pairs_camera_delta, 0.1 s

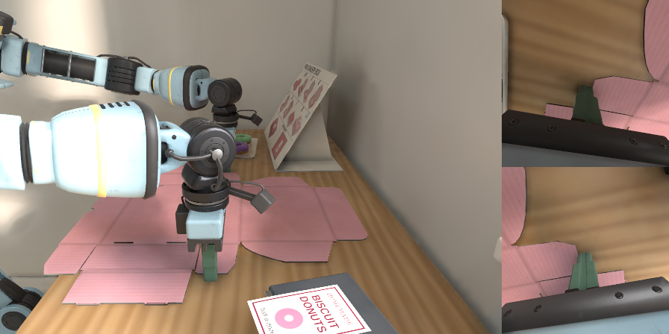R -64 166 573, 0 94 35, 2 35 -94, 0. L -66 3 1006, 0 94 34, 2 34 -94, 0. Base. Camera 368, 0 -94 -35

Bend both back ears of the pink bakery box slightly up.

R: position x=-1 y=-8 z=+5 rotation rx=+0.0 ry=+0.1 rz=-0.1 | L: position x=+0 y=-2 z=-8 rotation rx=+0.0 ry=+0.1 rz=-0.1
